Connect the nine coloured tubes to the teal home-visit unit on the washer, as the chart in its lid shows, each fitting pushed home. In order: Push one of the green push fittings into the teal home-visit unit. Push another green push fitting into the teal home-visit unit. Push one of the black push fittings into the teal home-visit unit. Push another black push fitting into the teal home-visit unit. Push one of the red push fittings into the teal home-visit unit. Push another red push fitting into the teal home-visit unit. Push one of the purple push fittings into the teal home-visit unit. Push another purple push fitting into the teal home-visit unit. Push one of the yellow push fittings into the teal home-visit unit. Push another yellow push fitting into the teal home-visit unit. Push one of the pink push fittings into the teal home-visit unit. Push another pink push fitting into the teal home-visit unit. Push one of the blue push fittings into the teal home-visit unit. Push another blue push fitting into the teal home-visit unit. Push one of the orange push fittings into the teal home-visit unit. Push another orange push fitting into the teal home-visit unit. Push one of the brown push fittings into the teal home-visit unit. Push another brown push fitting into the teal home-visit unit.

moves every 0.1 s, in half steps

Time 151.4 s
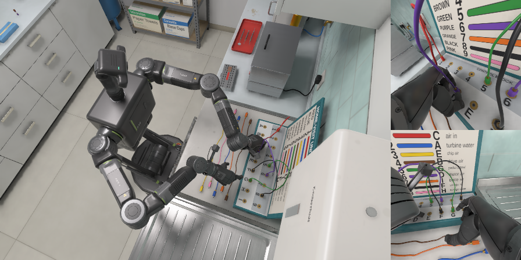C564 R526766324544580540571496430048t515504624i515590625m507543574r490540567l479539560e428719271 L560782353520596480424502435009t520470606i518437608m506456565r490457557l478459552e499726418

L492464506t498499500m500501507r500501503l501501503
L485458511t498500500m500500506r500502506l501502503
L475456515t499500500l501501503
L459460524r500502503l501501503
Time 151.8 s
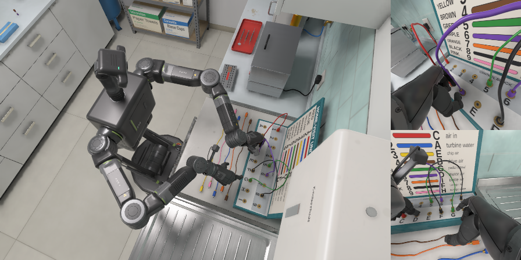C564 R526766324544580540571496430048t515504624i515590625m507543574r490540567l479539560e428719271 L557774354520596480424502435008t518469606i518436608m506457573r490459564l479461557e500721421

L445470531t499503500i499497500r500500502
L438482533508506502500t499508501i499492500l500500501e506478542
L440486533516512505500t499513502i498487500r500500501l500499501
L446492535522516507500t498515506i498484506
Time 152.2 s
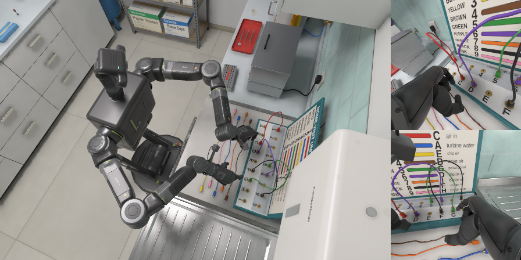C564 R526766324544580540571496430048t515504624i515590625m507543574r490540567l479539560e428719271 L546770360518597484422505438020t517478607i517428608m506457574r490460566l479461559e501717430

L456496538524516507500t497515512i498483515
L464500540524518507500t498514515i499490515
L470500542522518507500t501508510i500497508
L474502543524518507500t500503504i500499502
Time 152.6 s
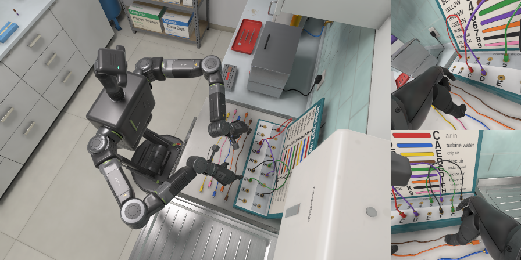C564 R526766324544580540571496430048t515504624i515590625m507543574r490540567l479539560e428719271 L538770369513599499414510449047t515496623i515412624m506457574r490460566l479461559e502714435

R496498502 L478502541524516505500t500501501i500498501
R486500499494498504500 L478502539524516505500e499482518
R474504497486496509500 L480502537522516507500
R462508496479494515500 L482502537522516507500
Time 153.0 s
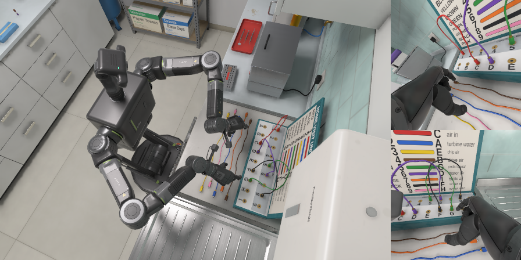C564 R524767324541583537572495431048t515504624i515590625m507543574r490540567l479539560e428718270 L534771377510599514409515462048t515497624i515410625m506457574r490460566l479461559e502711439

R454510496473494519500 L482504537522518507500
R454510496469492522500 L482504537522518505500e497478512
R456510498467492524500e506480506 L482502537524518505500e494468508
R460510498467492522500e517468517 L484502537524516505500e494472508
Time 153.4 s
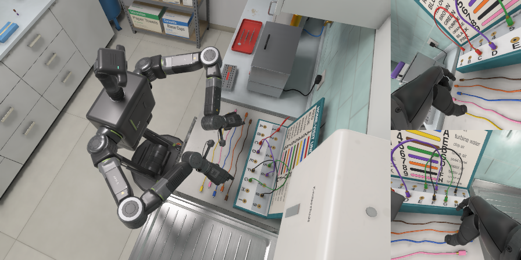C564 R514769322527594521576492436048t515504624i515590625m507543574r490540567l479539560e428713271 L530772385509595528404516476049t515497624i515410625m506457574r490460566l479461559e501707442

R462514496467492524500 L484504537522516507500e497486510
R464510496467492522500 L486504537522516507500
R464510498467492524500 L486504537522516505500
R464512498467492524500 L484508537524516505500
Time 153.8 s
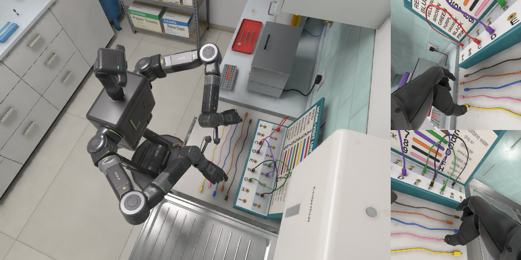C564 R506773320511599500581491442048t515504624i515590625m507543574r490540567l479539560e432707275 L527773393509590542402515490049t515497624i515410625m506457574r490460566l479461559e501705444

R466510498467490524500 L484506535522518505500
R466512498469490522500 L484506537522518505500
R466512498469492522500 L484508537522516505500
R466514498467492524500 L484512537524516507500
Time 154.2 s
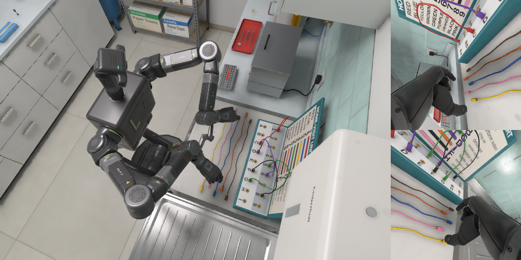C564 R499775318496597478586492450048t515504624i515590625m507543574r490540567l479539560e436703280 L525774401512583555401512504049t515497624i515410625m506457574r490460566l479461559e500704447

R468514498467492524500 L484514537524516507500
R468516498467492522500 L484518537522516505500e498496504
R466518498467492522500 L484522537522518505500
R466520498467492522500 L484526533522518505500
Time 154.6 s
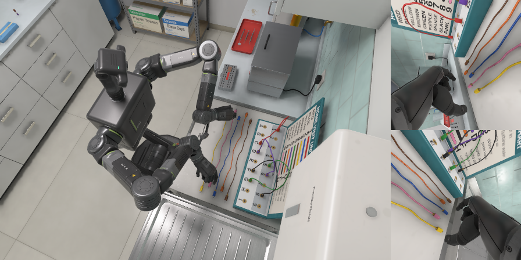C564 R492779317483588456590495456048t515504624i515590625m507543574r490540567l479539560e442702287 L522778408516573566402506518049t515497624i515410625m506457574r490460566l479461559e500704448

R468522498467492522500 L486530533524516505500
R468526498469492524500 L485538529522516505500
R468530498469492524500 L487544525522516505500
R468538498469492524500 L491542516518514505500e508532494
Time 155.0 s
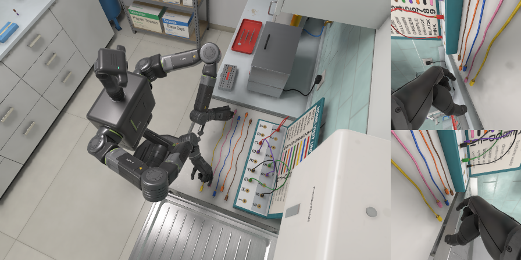C564 R486783316474572436593500462048t515504624i515590625m507543574r490540567l479539560e449704295 L520785415522563575404499529049t515497624i515410625m506457574r490460566l479461559e501707447

R470542498469492522500e539528550 L495538510514510503500e505532488
R480540499477494515500 L496532506508506502500
R490530501486496507500 L498520502
R492524500 L496516500
